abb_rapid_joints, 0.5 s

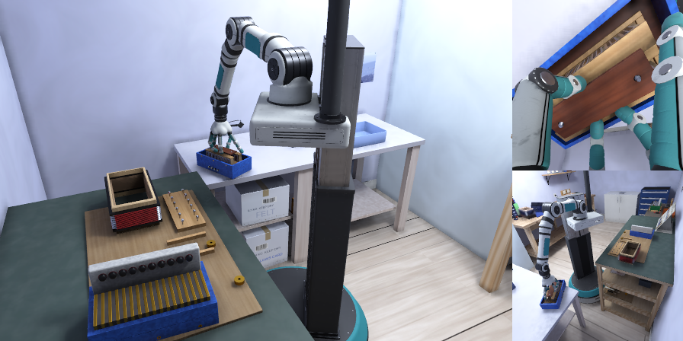R joints 56 71 77 0 32 -112, 390 -493 767, 0 0 -100, 56 83 0, 47, tips 0 -35 146, 100 -32 140, 19 23 146, -19 24 146, -89 -29 145. Torso joints 800. Base. Camera 36 1231 1510, 10 -89 -44, -99 -10 -1
MoveAbsJ [56.1,71.5,76.8,-0.4,31.7,-111.5], vmax, fine, tool0;
g_MoveTo 47.3;
Set_thumb [0.0,-34.6,146.2];
Set_index [99.7,-32.4,140.2];
Set_middle [18.8,23.4,146.0];
Set_ring [-18.6,23.8,146.0];
Set_little [-89.4,-29.1,145.3];
Set_torso [800.4];
Set_base [0.0,0.0,0.0];

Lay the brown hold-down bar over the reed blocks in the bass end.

MoveAbsJ [56.1,71.4,76.9,-0.6,31.6,-111.2], vmax, fine, tool0;
g_MoveTo 49.3;
Set_thumb [0.0,-35.7,146.2];
Set_index [100.2,-32.5,139.9];
Set_middle [19.7,23.8,146.2];
Set_ring [-19.3,24.2,146.1];
Set_little [-89.7,-29.1,144.9];
